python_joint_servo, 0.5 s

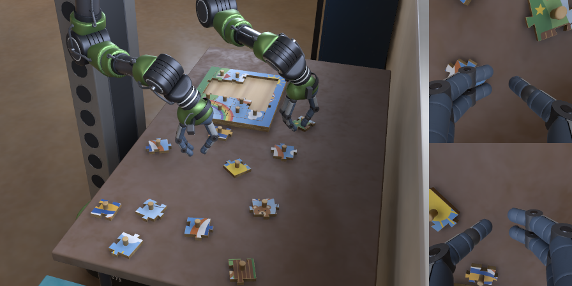R joints 20 -19 121 31 -75 134, 385 -267 69, 0 4 -100, -89 -45 -2, 18, tips 0 -18 146, 12 17 146, -12 17 147. L joints -34 26 69 -40 -89 -100, 580 -27 70, -1 1 -100, 68 74 0, 18, tips 0 18 146, 12 -17 147, -12 -17 147. Torso joints 660. Base. Camera 928 -1207 852, -38 72 -58, 89 46 0
right.servo_j([0.344, -0.333, 2.120, 0.536, -1.308, 2.336])
right.gripper.move(0.018)
right.move_thumb(0.000, -0.018, 0.146)
right.move_index(0.012, 0.017, 0.146)
right.move_middle(-0.012, 0.017, 0.147)
left.servo_j([-0.588, 0.452, 1.208, -0.691, -1.545, -1.752])
left.gripper.move(0.018)
left.move_thumb(0.000, 0.018, 0.146)
left.move_index(0.012, -0.017, 0.147)
left.move_middle(-0.012, -0.017, 0.147)
torso.move(0.660)
base.move(0.000, 0.000, 0.000)

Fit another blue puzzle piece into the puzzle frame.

right.servo_j([0.867, -0.295, 2.091, 0.541, -1.342, 2.272])
right.gripper.move(0.017)
right.move_thumb(0.000, -0.017, 0.146)
left.servo_j([-0.668, 0.431, 1.209, -0.575, -1.228, -2.137])
